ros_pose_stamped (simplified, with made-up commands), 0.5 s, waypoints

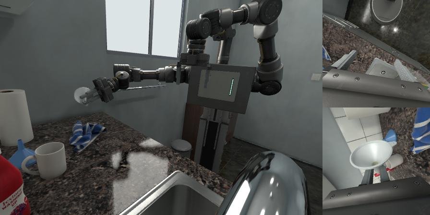R 662 -477 214, 91 -23 -35, -33 12 -93, 17. L 451 -72 314, 0 0 -100, 0 100 0, 110. Camera 1088 99 396, -86 -41 -29, -45 89 7
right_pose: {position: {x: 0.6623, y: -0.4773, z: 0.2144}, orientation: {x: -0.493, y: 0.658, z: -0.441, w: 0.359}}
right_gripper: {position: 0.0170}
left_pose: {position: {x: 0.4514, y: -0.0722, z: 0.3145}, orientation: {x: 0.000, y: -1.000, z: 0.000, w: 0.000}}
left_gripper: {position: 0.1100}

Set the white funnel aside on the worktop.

right_pose: {position: {x: 0.6165, y: -0.5904, z: 0.2119}, orientation: {x: -0.173, y: 0.804, z: -0.372, w: 0.431}}
right_gripper: {position: 0.0108}
left_pose: {position: {x: 0.4514, y: -0.0723, z: 0.3144}, orientation: {x: 0.000, y: -1.000, z: 0.000, w: 0.000}}
